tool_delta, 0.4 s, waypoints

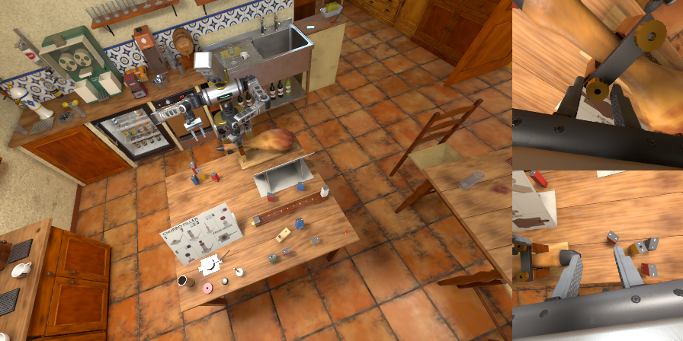R -517 1011 948, 22 87 -44, -90 0 -44, 45. L -284 1148 974, 0 100 0, 70 0 72, 38. Base. Camera 1421, -12 83 54, 99 14 0

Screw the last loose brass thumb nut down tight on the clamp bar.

L500500500500500401500 B500500500
